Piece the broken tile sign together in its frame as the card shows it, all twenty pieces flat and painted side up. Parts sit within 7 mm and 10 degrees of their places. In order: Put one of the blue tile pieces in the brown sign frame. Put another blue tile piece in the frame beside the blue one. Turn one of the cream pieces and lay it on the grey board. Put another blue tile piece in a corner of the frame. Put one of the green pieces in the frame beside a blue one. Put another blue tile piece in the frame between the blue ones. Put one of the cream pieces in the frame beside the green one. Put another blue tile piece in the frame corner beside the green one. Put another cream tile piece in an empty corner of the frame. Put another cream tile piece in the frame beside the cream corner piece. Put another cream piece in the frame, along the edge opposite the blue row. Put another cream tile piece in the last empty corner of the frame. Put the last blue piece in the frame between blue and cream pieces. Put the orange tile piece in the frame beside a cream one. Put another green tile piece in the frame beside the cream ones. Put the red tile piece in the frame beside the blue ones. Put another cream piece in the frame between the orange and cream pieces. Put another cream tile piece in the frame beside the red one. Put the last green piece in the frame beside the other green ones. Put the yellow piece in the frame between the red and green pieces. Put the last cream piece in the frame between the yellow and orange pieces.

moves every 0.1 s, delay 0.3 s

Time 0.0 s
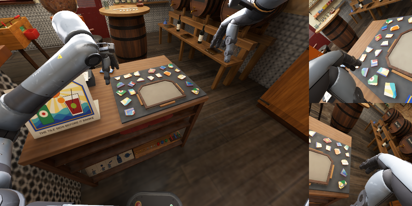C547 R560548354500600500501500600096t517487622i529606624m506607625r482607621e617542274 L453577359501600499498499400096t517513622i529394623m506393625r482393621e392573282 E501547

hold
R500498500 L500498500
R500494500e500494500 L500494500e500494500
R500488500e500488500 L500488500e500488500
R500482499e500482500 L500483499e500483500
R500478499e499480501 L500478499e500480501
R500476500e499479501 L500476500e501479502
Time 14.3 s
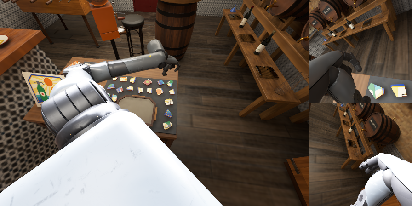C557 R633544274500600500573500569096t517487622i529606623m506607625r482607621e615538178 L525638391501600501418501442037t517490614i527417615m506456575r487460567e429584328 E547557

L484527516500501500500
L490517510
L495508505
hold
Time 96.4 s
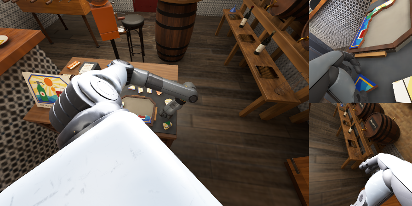C557 R633544274500600500573500569096t517487622i529606623m506607625r482607621e615538178 L523672332499600499582502557024t517481608i526426610m506456575r487460566e466587339 E547557

L500499500t501494499i500505498m500500497r500500497
L500493500t501494499i500506498m500500497r500500497
L498486499t501493498i500507498m500500497
L488482498500497500500m500500497r500500497
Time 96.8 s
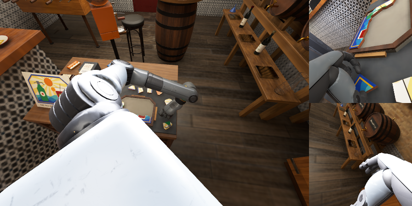C557 R633544274500600500573500569096t517487622i529606623m506607625r482607621e615538178 L523672332499600499582502557023t517481608i526427609m506456572r487460564e466587339 E547557

L475481497500494500500
L459484497500492500500m500500497r500500497
L448489496499490500500
L442495495499489500500
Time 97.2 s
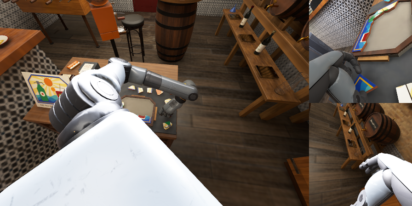C557 R633544274500600500573500569096t517487622i529606623m506607625r482607621e615538178 L521667331499600499581502559023t517481608i526427609m506456569r487460561e462585340 E547557

L442499495500490500500m500500497r500499498
L443500495500492501500
L444499495499493501500
L444499495499493500500m500499499r500498499
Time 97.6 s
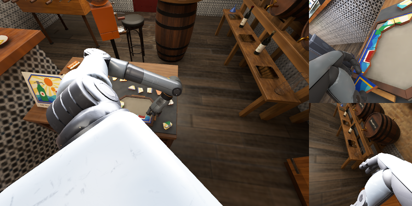C557 R633544274500600500573500569096t517487622i529606623m506607625r482607621e615538178 L500662330499600499572501569023t517481608i526426609m506456566r487460558e443575339 E547557

L443500495500494500500
L443500496500496501500
L444499496500497501500
L448500496500498500500
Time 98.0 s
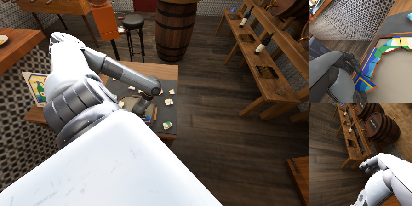C557 R633544274500600500573500569096t517487622i529606623m506607625r482607621e615538178 L475662328499600499563502578023t517481608i526426609m506456564r487458557e427558334 E547557

L454502496500498500500
L467504497
L478505499
L490503500
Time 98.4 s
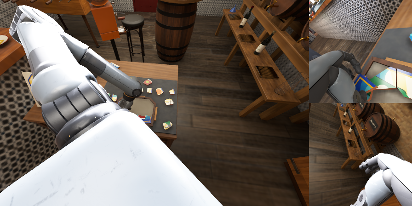C557 R633544274500600500573500569096t517487622i529606623m506607625r482607621e615538178 L452662326499600499559501581023t517481608i526426609m506455563r486457556e422542330 E547557

hold
hold
L500500500
hold
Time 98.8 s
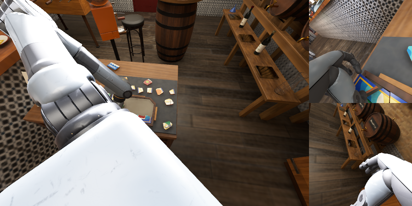C557 R633544274500600500573500569096t517487622i529606623m506607625r482607621e615538178 L441664325499600499558501581023t517481608i526426609m506455563r486457556e421538328 E547557

L498502501500498500500
L498505502500496500500
L498507501
L500506500500499500500
L500504501t502495499i499506498
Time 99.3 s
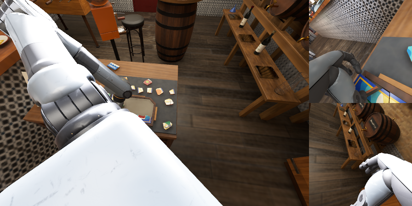C557 R633544274500600500573500569096t517487622i529606623m506607625r482607621e615538178 L441664326499600499557501582023t517481608i526426609m506455563r486457556e421538328 E547557

L501502501t502496499i499505498
L501502500
L501502500r500500501
L500502500m500500501
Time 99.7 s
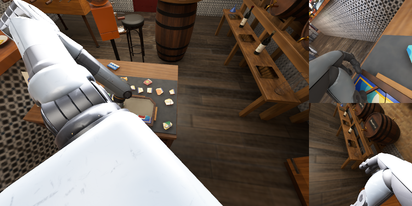C557 R633544274500600500573500569096t517487622i529606623m506607625r482607621e615538178 L440667326499600499555502583023t517481608i526426609m506455563r486457556e421540329 E547557

L500502500t501497499i500504499
Lt500499500i500501500m500500501r500500499
Lt500501500i500499500m500500499r500500499
Lt500502500i500498500m500500499
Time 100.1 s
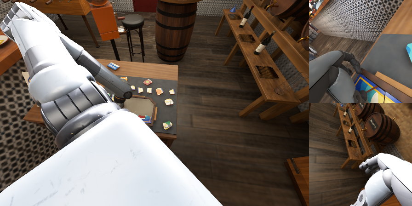C557 R633544274500600500573500569096t517487622i529606623m506607625r482607621e615538178 L441668326499600499555502583024t518481608i526426609m506455563r486457557e420542329 E547557

Lt500503500i500497500
Lt500502500m500501505r500502504
Lm500502507r500501505
L500496500m500502508r500501505
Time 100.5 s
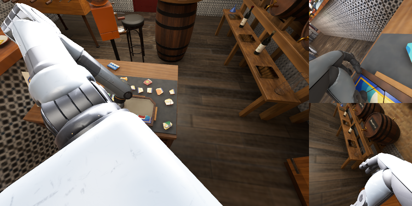C557 R633544274500600500573500569096t517487622i529606623m506607625r482607621e615538178 L441668326499600499555502583025t517482608i526426609m506455563r486457556e420542329 E547557

L500491500m500500506r500501506
L500487500m500499505r500501505
L500486499r500501505
L500490500
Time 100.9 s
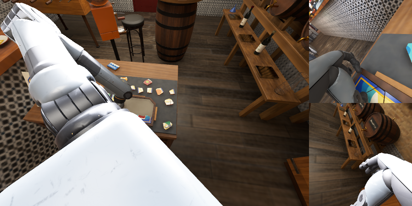C557 R633544274500600500573500569096t517487622i529606623m506607625r482607621e615538178 L441668326499600499555502583027t517484608i527424609m506457570r487458560e420541329 E547557

hold
L500500500
hold
L500501500500498500500
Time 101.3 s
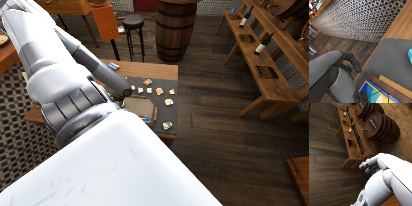C557 R633544274500600500573500569096t517487622i529606623m506607625r482607621e615538178 L441663326499600499555501583027t517484608i527424609m506456574r487460566e421536328 E547557

L499500503500493500500
L498500508500486500500
L498500513500478499500
L497501516500473499500
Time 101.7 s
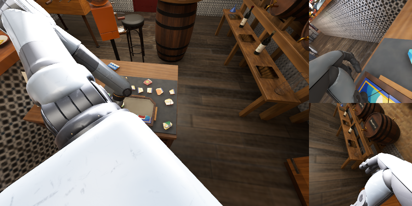C557 R633544274500600500573500569096t517487622i529606623m506607625r482607621e615538178 L441663326499600499554502584027t517484608i527424609m506456574r487460567e421536328 E547557

L496501518500470500500
L496501518500470500500
L497500518500471499500
L497500517500472499500
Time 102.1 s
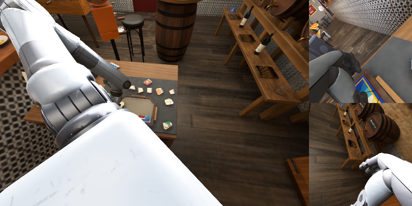C557 R633544274500600500573500569096t517487622i529606623m506607625r482607621e615538178 L439663331500600499527501596027t517484608i527424609m506456574r487460567e421535328 E547557

L496500517500473500500
L496501517500473500500
L496500518500474499500
L496500518500475499500
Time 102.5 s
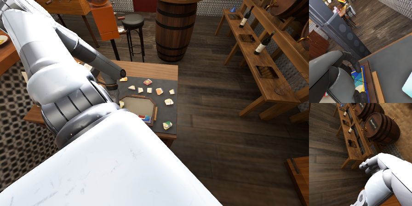C557 R633544274500600500573500569096t517487622i529606623m506607625r482607621e615538178 L438663338500600499483502599027t517484608i527424609m506456574r487460567e421536328 E547557

L496500517500475500500
L496500516500477500500
L497499513500482499500
L498500509500487499500
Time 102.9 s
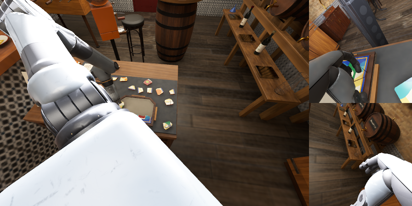C557 R633544274500600500573500569096t517487622i529606623m506607625r482607621e615538178 L436663346501600498447502585027t517484608i527424609m506456574r487460567e421538328 E547557

L499501507500490500500e495504496
L500500507500491500500e492504493
L499500509500488500500e490506492
L499500514501484500500e488507490
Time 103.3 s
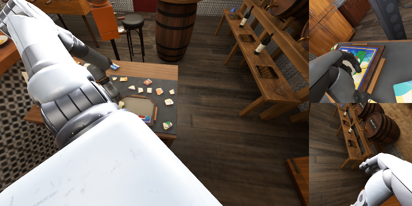C557 R633544274500600500573500569096t517487622i529606623m506607625r482607621e615538178 L435663352502600498425502566027t517484608i527424609m506456574r487460567e421539328 E547557

L497500516501481500500e487508489
L497500517500480499500e488510490
L498500518500480499500e489509490
L497500518500481500500e490509491
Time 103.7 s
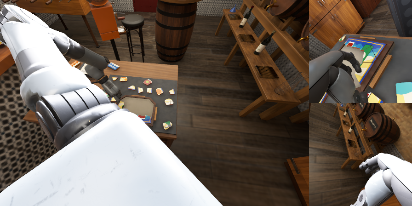C557 R633544274500600500573500569096t517487622i529606623m506607625r482607621e615538178 L434663356501600499414501551027t517484608i527424609m506456574r487460567e416542325 E547557

L497500517500482500500e493507493
L497500517501482500500e494506495
L497500517501483500500e494505493
L497500517501484500500e494506493
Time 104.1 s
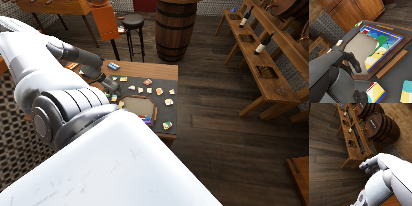C557 R633544274500600500573500569096t517487622i529606623m506607625r482607621e615538178 L432663364502600499403502523027t517484608i527424609m506456574r487460567e412546321 E547557

L496500517500485499500e495508494
L497499518500485499500e494509495
L497500518501486500500e494509494
L497500517501487500500e494508494
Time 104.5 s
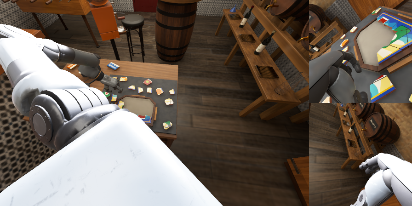C557 R633543274500600500573500569096t517487622i529606623m506607625r482607621e615538178 L431663371501600500400501497027t517484608i527424609m506456574r487460567e409548318 E547557

L496500517500487500500e496508495
L496499517500487500500e498508497
L497499517501488500500e498508497
L497499518501489500500e498508496
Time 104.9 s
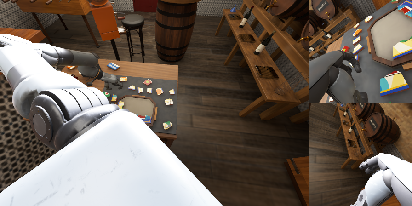C557 R633544274500600500573500569096t517487622i529606623m506607625r482607621e615538178 L429663379502600500403502476027t517484608i527424609m506456574r487460567e407552316 E547557

L496500518500490500500e499512497
L496500517500491500500e500511498
L496499517501492501500e501508500
L497499518501492500500e502509500
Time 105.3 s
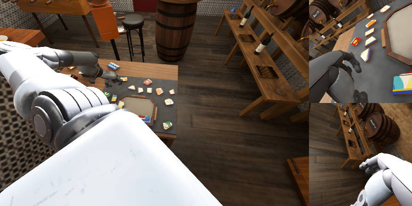C557 R633544274500600500573500569096t517487622i529606623m506607625r482607621e615538178 L428663386502600501409502459027t517484608i527424609m506456574r487460567e406556314 E547557

L496499517500492500500e503510502
L496500517500493500500
L496499518501494500500
L496499518501494500500
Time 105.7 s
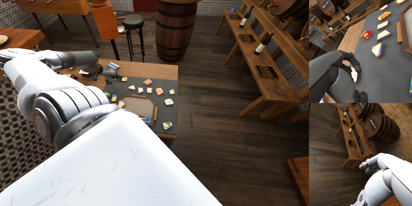C557 R633544274500600500573500569096t517487622i529606623m506607625r482607621e615538178 L426663394502600501415502447027t517484608i527424609m506456574r487460567e407561314 E547557

L495501517500495501500
L495503517500496500500
L495504518501497500500
L495505518501497500500
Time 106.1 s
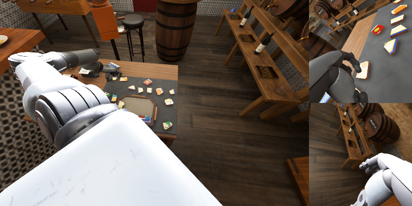C557 R633544274500600500573500569096t517487622i529606623m506607625r482607621e615538178 L424663401502600501420502439027t517484608i527424609m506456574r487460567e409565317 E547557

L496505517
L496505515501498501500
L496503513
L497502509
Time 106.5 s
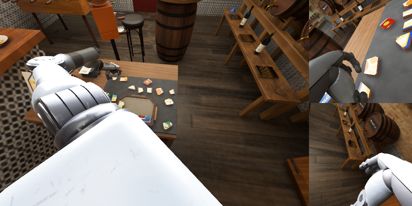C557 R633544274500600500573500569096t517487622i529606623m506607625r482607621e615538178 L423665408502600501424502436027t517484608i527424609m506456574r487460567e415571321 E547557

L499501504500500500500
L499501501
hold
hold
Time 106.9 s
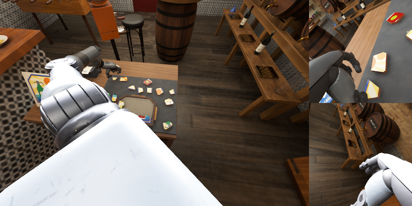C557 R633544274500600500573500569096t517487622i529606623m506607625r482607621e615538178 L422667414501600502425502434027t517484608i527424609m506456574r487460567e422576325 E547557

hold
L499505498
L498510495500499500500
L498511496
L499509499
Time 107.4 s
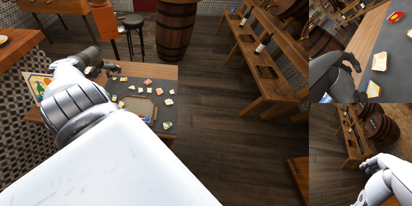C557 R633544274500600500573500569096t517487622i529606623m506607625r482607621e615538178 L421667414501600501424502435027t517484608i527424609m506456574r487460567e423577326 E547557

L500508501
L500508500t500497500i500503500
L500505499t500495500i500505500
Lt500495500
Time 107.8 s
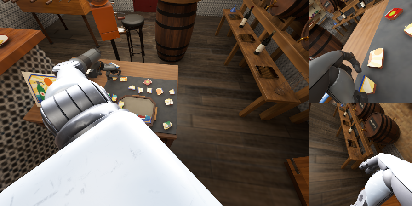C557 R633544274500600500573500569096t517487622i529606623m506607625r482607621e615538178 L421671413501600501425502434027t517484608i527424609m506456574r487460567e425580327 E547557

Lt500496500i500505500
Lt500501500i500501500
Lt500500499i500503498r500500499
Lt501497499i500505498m500500497r500500497
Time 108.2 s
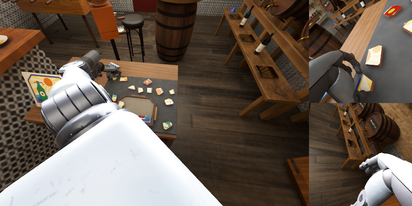C557 R633544274500600500573500569096t517487622i529606623m506607625r482607621e615538178 L421674412501600501425502434022t517480608i526427609m506456574r487460567e428581328 E547557

Lt501495499i500506498
L500500500m500500497r500500497
Lt501493498i500507498m500500497r500500497
L500499500m500500497r500500497
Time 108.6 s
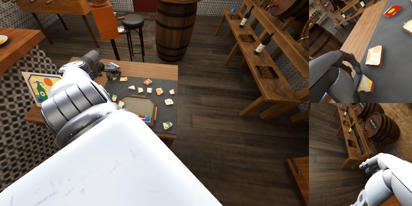C557 R633544274500600500573500569096t517487622i529606623m506607625r482607621e615538178 L421674413501600501425502434022t517481608i526428609m506456574r487459566e428581328 E547557

L500493500m500500497r500500497
L502486499m500500497r500500497
L510482492500503500500
L521481483500506500500m500500497r500499497e468471484
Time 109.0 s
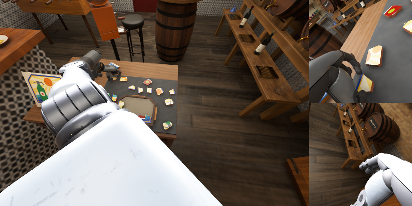C557 R633544274500600500573500569096t517487622i529606623m506607625r482607621e615538178 L421674413501600501425502434022t517481608i526428609m506456570r487459562e428581328 E547557

L533485473500510500500e472465486
L542492465499513500500
L546497461499515500500m500499498r500499499
L546500462499515499500
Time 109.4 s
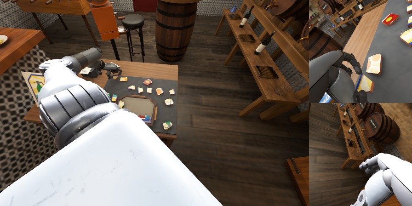C557 R633544274500600500573500569096t517487622i529606623m506607625r482607621e615538178 L425667410501600502422502437022t517480608i526428609m506456567r487459559e416573322 E547557

L545501463499515499500e496482498
L544501463499514499500
L544501462499514500500
L544500463500514500500
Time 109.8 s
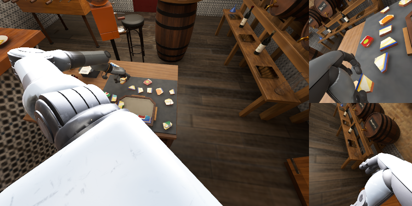C557 R633544274500600500573500569096t517487622i529606623m506607625r482607621e615538178 L443664395501600501411501454022t517480608i526428609m506455564r487458557e409561318 E547557

L544500463500515500500e505488508
L543500463499514500500e508490511
L543500464499514500500e509493510
L542500465500514499500e510496511
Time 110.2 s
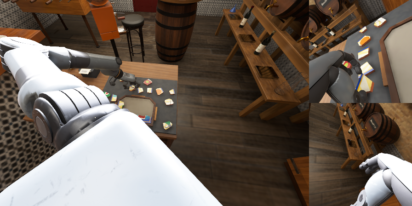C557 R633544274500600500573500569096t517487622i529606623m506607625r482607621e615538178 L462664379501600501404501473022t517480608i526428609m506455564r486458557e409554319 E547557

L539501467500513499500e510500511
L534502471500511500500
L525504478500508500500
L516504487500505500500
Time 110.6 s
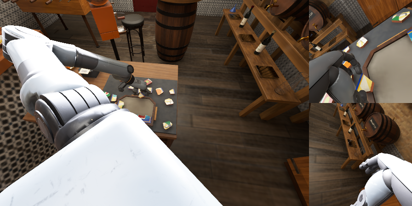C557 R633543274500600500573500569096t517487622i529606623m506607625r482607621e615538178 L481664364502600500400502494022t517480608i526428609m506455564r486458557e413550323 E547557

L508503494
hold
L500500499500500499500
hold
